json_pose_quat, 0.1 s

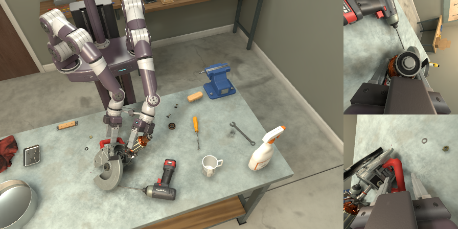R 465 -70 984, 46 -38 -80, -88 -30 -36, 56. L 589 38 1038, 55 -56 -62, 17 -65 74, 62. Base. Camera 1210 42 2007, -60 16 -78, 30 95 -3
{"right": {"position": [0.465, -0.070, 0.984], "rotation": [0.008, 0.743, -0.592, 0.312], "gripper": 0.056}, "left": {"position": [0.589, 0.038, 1.038], "rotation": [0.370, 0.878, 0.195, 0.233], "gripper": 0.062}, "base": [0.000, 0.000, 0.000]}

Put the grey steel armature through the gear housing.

{"right": {"position": [0.441, -0.066, 1.018], "rotation": [0.003, 0.753, -0.579, 0.312]}, "left": {"position": [0.588, 0.038, 1.041], "rotation": [0.367, 0.878, 0.193, 0.238], "gripper": 0.052}}
